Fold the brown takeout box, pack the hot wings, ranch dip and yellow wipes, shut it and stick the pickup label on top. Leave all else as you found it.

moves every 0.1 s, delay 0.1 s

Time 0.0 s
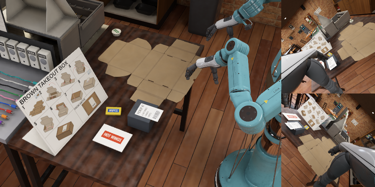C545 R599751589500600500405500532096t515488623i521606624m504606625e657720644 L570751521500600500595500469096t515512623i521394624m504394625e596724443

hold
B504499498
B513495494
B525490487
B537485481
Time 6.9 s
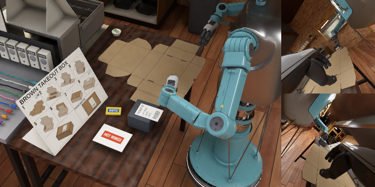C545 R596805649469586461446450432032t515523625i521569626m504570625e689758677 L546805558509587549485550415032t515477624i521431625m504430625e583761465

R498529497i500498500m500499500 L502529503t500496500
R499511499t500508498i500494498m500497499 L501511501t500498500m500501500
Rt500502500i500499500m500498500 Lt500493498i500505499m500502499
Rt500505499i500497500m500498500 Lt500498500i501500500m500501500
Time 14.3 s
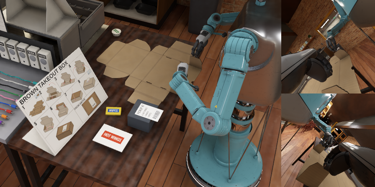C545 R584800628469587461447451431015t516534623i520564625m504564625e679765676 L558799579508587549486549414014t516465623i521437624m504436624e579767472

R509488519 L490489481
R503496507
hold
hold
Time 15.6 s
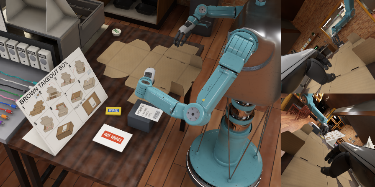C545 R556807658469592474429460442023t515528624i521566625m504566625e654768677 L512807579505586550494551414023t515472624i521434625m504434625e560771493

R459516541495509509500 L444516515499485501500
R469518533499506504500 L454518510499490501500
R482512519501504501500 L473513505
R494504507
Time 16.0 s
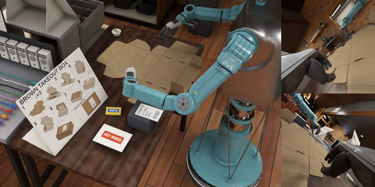C545 R540813674458586472428450453023t515528624i521566625m504566625e638769672 L490813585496587550510550414023t515472624i521434625m504434625e552770507

hold
L500500499
R500501500 L499502499500499500500
R499506500 L499507500
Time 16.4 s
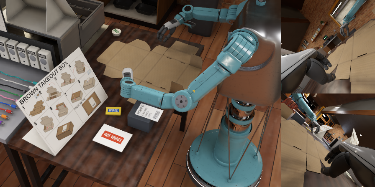C545 R539813675458587473427450453023t515528624i521566625m504566625e638769672 L489813585494587549510550414023t515472624i521434625m504434625e552770507

R499511499 L500512501500500500500
R499513499 L500512502
R500512499 L500511502
R499509498 L501509502
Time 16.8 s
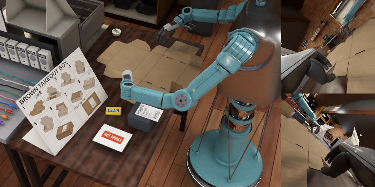C545 R539818674458587473427450453023t515528624i521566625m504566625e635769670 L489818585494587549510550414023t515472624i521434625m504434625e552771510

R499507498 L501507502
R498504496 L502504504
R497502493 L504503507
R495502491 L505503508t500502501
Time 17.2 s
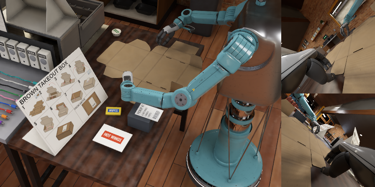C545 R538820673458587473427450453022t515529624i521566625m504566625e634770669 L490820587494587550510550414022t515471624i521434625m504434625e553771512

R496502492 L505502508
R497501493t502500500 L504502507
R497500495t503502500 L503500505
R497496496t505504500 L503497504t505498500
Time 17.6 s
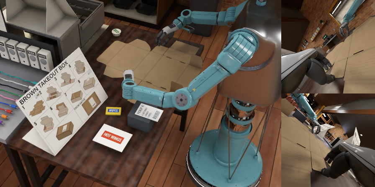C545 R538819671458587474427451453027t512524625i521566625m504566625e635770669 L491819588494587549510549414026t512475625i521434625m504434625e553771511

R498491496 L503492504t506497500
R498486495t505507499 L503486504t506494500
R498483494t506509499 L503483505t507492499
R496482492t506511498 L505482508t507490499
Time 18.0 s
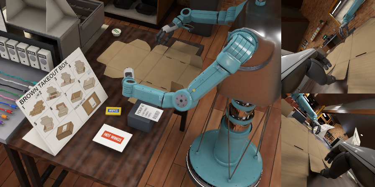C545 R537815670458587474427451453030t512521625i521566625m504566625e637770671 L491815589494587549510549413030t512479625i521434625m504434625e553771509

R495482490t507512498e504496505 L506483510t508489498
R495486490t507513498 L506487509t508487498
R497491492t507514497 L505492507t509486497
R500496499t507514497 L500497500t508487497e498498496
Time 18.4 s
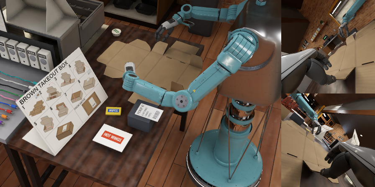C545 R536808668458587474427451453027t514524625i521566625m504566625e638768673 L492808591493587548510549413028t513476625i521434625m504434625e553770507

R504502508 L496502493t508488497
R508513514 L493513487
R509520516t500499501 L492521484t500499500
R506516510t496493502 L495516489t496506502
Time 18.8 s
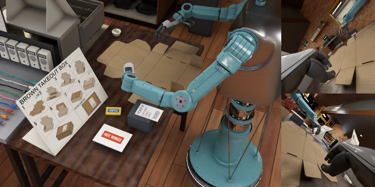C545 R538811672458587473427450453015t520536622i521566625m504566625e638769673 L490811588494587549510550414015t521464622i521434625m504434625e552770507

Rt495492502 Lt495508502
hold
Lt498503501
R500501500t499496500i500502500m500503500 L499501500t499505500i500497500m500497500
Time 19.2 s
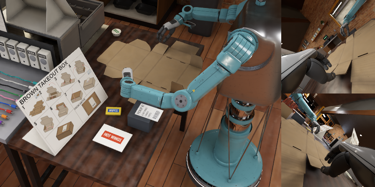C545 R539814674458587473427450453022t515529624i521566625m504566625e638769672 L490813586494587550510550414023t516471624i521434625m504434625e552770507

R498506500502500497500t500495500i500504500m500504500 L498507503496500500500i500496500m500496500
R495510499504500494500t500496500 L499511507493500499500
R494509496503500495500 L501509509495500499500
R495505493 L503505508
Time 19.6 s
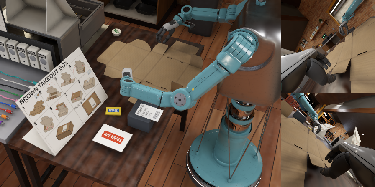C545 R538816674462589476425455452030t515524624i521570625m504570625e635768672 L489817587495590544511544411030t515476624i521431625m504430625e551769510

R496501492 L505502507
R496499492 L505499507
R496494493 L504494507
R497489494 L503488506
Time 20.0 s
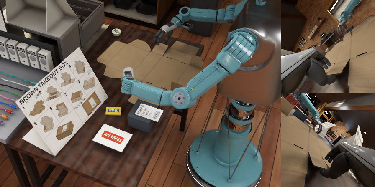C545 R536817670463590476424456452032t515523624i521570625m504570625e634768671 L491817590495590544511544411032t515477624i521430625m504430625e551770511

R497485493t501501500 L504485507
R495485490 L505484510t500499500
R493485487499500502500t501502500 L507485513502500500500t500499501
R492487484498500503500 L509486516503500500500
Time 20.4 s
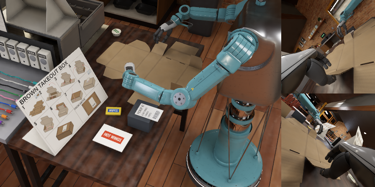C545 R534810667463590476424456452033t515522624i521570625m504570625e635768672 L493811594495590544511544411032t515477624i521430625m504430625e551769509

R490489481 L511489519503500500500
R488491479 L512491521t501498500
R487494477t501502500 L513495523
R487498476 L513498524t501498499
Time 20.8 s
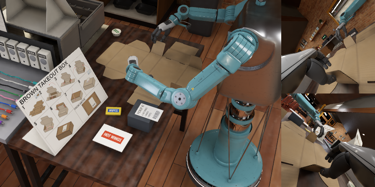C545 R529806659461589475425454452031t515523625i521570625m504570625e633769670 L498806602495588547511547412032t514477625i521430625m504430625e552771512

R487504476e490502492 L513503524t501497499
R487508476e489502490 L513507524
R488513478e489503487 L512512522
R489516480500500501500 L511516520t501499500
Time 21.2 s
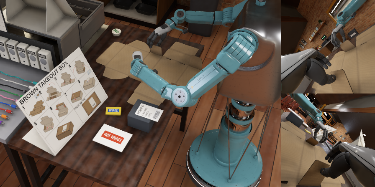C545 R524808648461589475425453452030t515525625i521570625m504570625e628770666 L503808613495588547511547412031t515476624i521430625m504430625e554772518

R492518484 L509518515
R494517489 L506518511
R496514493 L504515507t501500500
R497511496t501500499 L503511505
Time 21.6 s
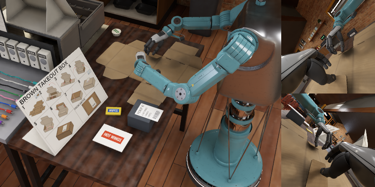C545 R520815642460588475426453452030t515525625i521570625m504570625e625771660 L507815619495588547511547412030t515475624i521430625m504430625e556774523

R499507498 L501506502t501501500
hold
Rt500498500 L501505501t501504501
R500500500t500500501i500497500m500498500 L501504500t500501501i500502500m500502500
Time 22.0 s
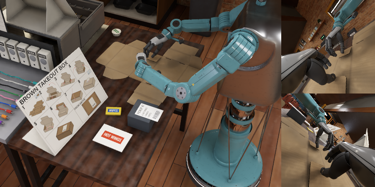C545 R520817642460588475426453452029t516526623i521570625m504570625e624771659 L507816619495588547511547412028t516473624i521430625m504430625e556774524

R502493502499500501500i500498500m500499500 L502497497501500500500t500500501i500501500m500501500
R505485504498500502500t500508499i500493499m500497499 L502488494502500501500t500492499i500506499m500503500
R509476510t501517495i500488497m500494498 L497477488503500501500t501483495i500511497m500506498
R511472515499500501500t502523492i500485495m500491497 L493472483t502478493i500515496m500508498e492493478
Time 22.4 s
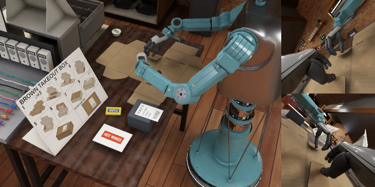C545 R521813643459587474427451453022t515529624i521565625m504568625e628772662 L507813618494587548510549413021t515469624i521434624m504432625e556774519

R512471522t501516495i500490497 L488471477t501486495i500510497
R514472526t499487504i500509503m500503502 L485472474t499514504i500492503m500497502
R516475530 L484475470
R516480529 L484479471
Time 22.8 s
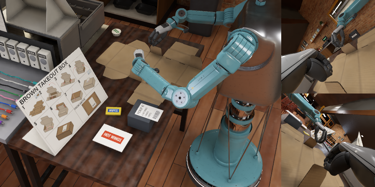C545 R527801653458587473427450453009t516538622i521560624m504563624e635769671 L502801608494587549510550414009t516462622i521439624m504436624e552770509

R510488519 L489488481
hold
hold
hold
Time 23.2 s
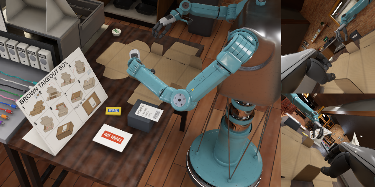C545 R531796659458587473427450453023t515528624i521566625m504566625e637767674 L498796601494587549510550414023t515472624i521434625m504434625e551768506

hold
R521500488510495501500t500499500i500501500m500501500 L503501499493509501500t500501500i500499500m500499500
R541499475520489501500t500498500i500502500m500502500 L506502498486517503500t500502500i500498500m500498500
R550499470523487500500e539492519 L507501498483520503500
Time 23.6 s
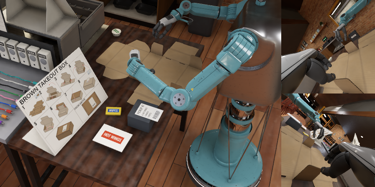C545 R537796656459589480430455445024t515527624i521566625m504566625e644767676 L499797600497590544502544410024t515472624i521433625m504433625e547765508

R549500469523487500500t500498500i500502500m500502500 L507502498482520503500t500503500i500498500m500498500
R548501469523488502500 L506502498482521503500t500502500
R548502469523490504500t500498500 L507502498482521503500t500502500i500498500m500498500
R547505468523493509500i500501500m500501500 L508502498482520503500
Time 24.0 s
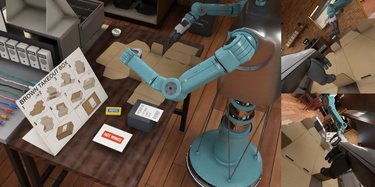C545 R557796644458591505442478422028t515525624i521569625m504569625e659764681 L502798599502598519472519406029t515475624i521431625m504431625e538757517

R545507467523495513500m500501500 L508502498484519503500
R542510466522496515500m500501500 L504501498490512502500
R538510468521497515500e546517464 L501500499496504501500
R523506480514499510500
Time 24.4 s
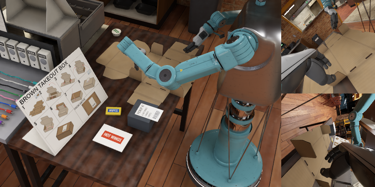C545 R575800630442576529451496413030t515524624i521569625m504570625e678770671 L504799597500600500451500413031t515476624i521430625m504430625e535752524

R508501493
hold
hold
R500507500t500501500i500499500m500498500 L501506500
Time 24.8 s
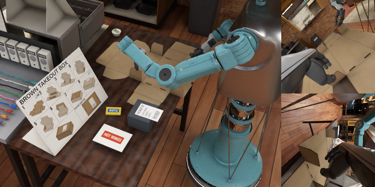C545 R579800627437569535451500413030t515524624i521569625m504570625e681771668 L504799597500600500451500413031t515476624i521430625m504430625e535752524

R500513500t500504500i500497500 L501513500t500495499i500503499m500502499
R500516500t500501500 L500516500t500498500i500502500m500502500
R500516500t500503500i500497500m500499500 L500516500t500496500i500503500
R500515500t501511498i500492498m500496499 L501516499t501489497i500507498m500504499
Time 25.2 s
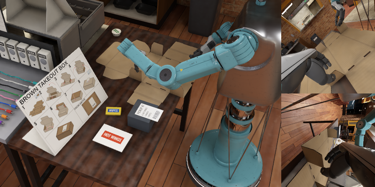C545 R579805627438570535451500413026t515526624i521567625m504568625e682771666 L504804597500600500451500413027t515473624i521432625m504431625e537754525

R500514500t500503500i500495500m500495500 L501515499t500498500i500503500m500504500
R501509500t500502501i500496500 L500508500t500499501i500503501m500504500
Rt499500502i500498501m500496501 Lm500504501
Ri500496500m500495500 L500500500t500499501i500504500m500504500
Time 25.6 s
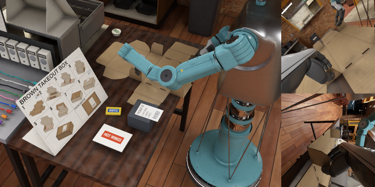C545 R579810627437570535451500413016t515531624i521561625m504563625e683772665 L505809597500600500452500413019t515469624i521436625m504436625e537755526

Rt500505500i500495500m500495500 Lt500496500i500506500m500505500
Rt500507500i500495500m500494500 Lt500495500i500506500m500505500
Rt500507499i500495500m500495500 Lt500495500i500505500m500505500
Rt500506500i500495500m500495500 Lt500496500i500506500m500505500
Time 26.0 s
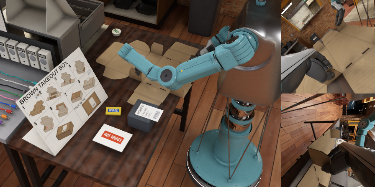C545 R579810627438570535451500413005t515536625i521556626m504557626e683772665 L505809597500600500452500413009t515466624i521442626m504442625e537755526

Rt500506500i500495500m500494500 Lt500495500i500506500m500505500
Rt501509496i500494497m500497498 Lt500495500i500505500m500505500
Rt502520491i499488494m500495496 Lt500498500i500503499m500502500
Rt503528486i499484491m500493495 Lt501489496i499509496m500503498
